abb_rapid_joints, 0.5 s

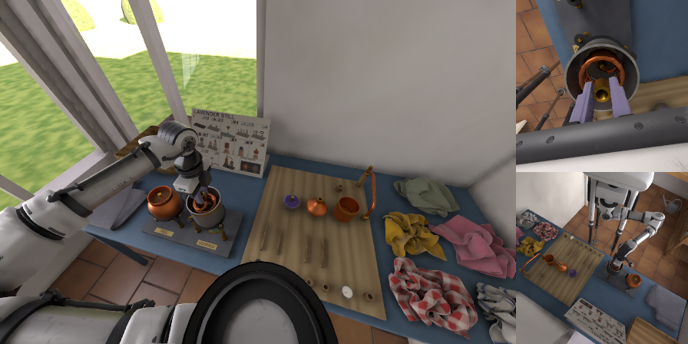R joints -95 99 81 128 -102 -91 69, 562 187 244, 0 0 -100, 97 -22 0, 22. Torso joints 671. Base. Camera 249 2 702, 68 2 -74, 3 -100 0
MoveAbsJ [-95.2,99.0,81.5,127.8,-102.2,-91.1,69.5], vmax, fine, tool0;
g_MoveTo 22.4;
Set_torso [671.1];
Set_base [0.0,0.0,0.0];

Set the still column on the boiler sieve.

MoveAbsJ [-95.0,99.1,81.5,127.6,-102.5,-91.5,69.5], vmax, fine, tool0;
g_MoveTo 36.4;
Set_base [-0.2,0.2,0.0];
